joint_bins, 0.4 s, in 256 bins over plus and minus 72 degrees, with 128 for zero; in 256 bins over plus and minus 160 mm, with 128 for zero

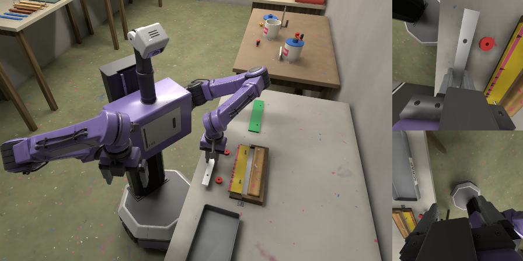R joints 165 57 57 104 73 149 -150, 360 -280 227, 0 0 -100, -72 -69 0, 94. L joints 121 37 83 121 83 107 -9, 361 73 36, 0 1 -100, 83 55 0, 23. Torso joints 552. Base. Camera 822 -431 871, -53 48 -70, 66 75 1

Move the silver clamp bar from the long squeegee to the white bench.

128 128 128 128 128 128 128 255 127 128 127 129 127 126 130 1 128 128 128 128
